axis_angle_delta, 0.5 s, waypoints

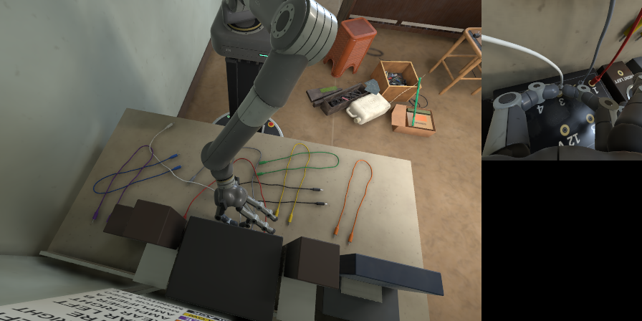R 689 124 47, 57 37 -73, -13 92 37, 4, tips 0 -17 158, 30 124 157, 0 10 162, -30 124 157. Base. Camera 817 158 863, -42 -10 -90, -22 98 0

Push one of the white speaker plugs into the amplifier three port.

position: 0.6 0.1 0.0; rotation: 0.39 -0.81 0.43 0.6; gripper: 0.0; thumb: 0.0 0.8 -0.5; index: 0.0 0.0 0.0; middle: 0.0 -1.2 -0.8; ring: 0.0 0.2 -0.1
base: 0.0 0.0 0.0
